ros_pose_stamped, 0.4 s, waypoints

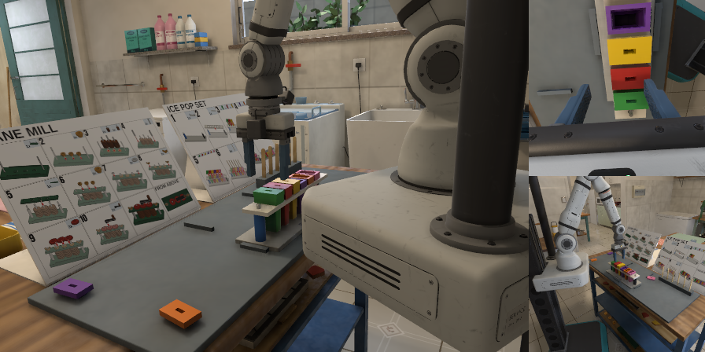R 400 108 961, 1 0 -100, -87 -49 -1, 68. Base. Camera -287 516 1171, 83 -49 -26, -52 -86 -5
pose: {position: {x: 0.3998, y: 0.1079, z: 0.9611}, orientation: {x: -0.863, y: 0.506, z: -0.004, w: 0.001}}
gripper: {position: 0.0680}
base: {forward: 0.0000, left: 0.0000, turn_left: 0.000}

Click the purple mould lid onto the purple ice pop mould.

pose: {position: {x: 0.3896, y: 0.2523, z: 0.9485}, orientation: {x: -0.869, y: 0.495, z: -0.001, w: 0.004}}
